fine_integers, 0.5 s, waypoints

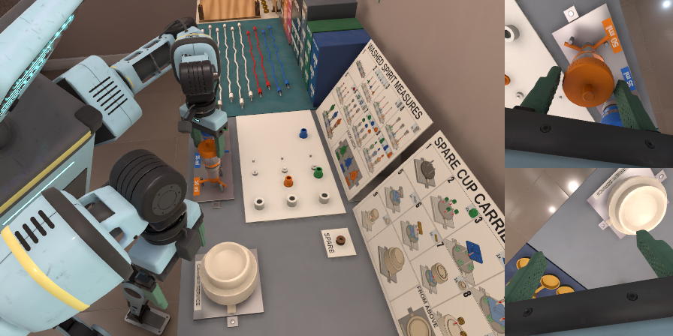R 497 -22 237, 0 0 -100, 0 100 0, 110. L 334 338 150, -1 0 -100, -99 17 1, 66. Base. Camera 737 -219 755, -31 63 -71, 91 41 -4
49662,-2207,23723,7,31410,8,11000,33426,33772,15015,20208,-24002,-140,6602,0,0,0

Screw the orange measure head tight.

49668,-2204,23713,6,31410,6,11000,33436,33765,15055,25564,-18160,-120,5002,0,4,0
